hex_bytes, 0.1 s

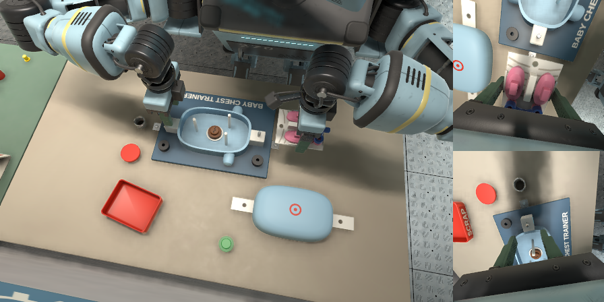R -147 636 368, -1 100 -1, 17 1 98, 49. L 165 628 313, 1 100 0, 17 0 99, 90. Base. Camera 741, -2 92 38, 100 2 0

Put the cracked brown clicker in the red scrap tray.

6D98007FF8008008008EE800800800800800800339800800800
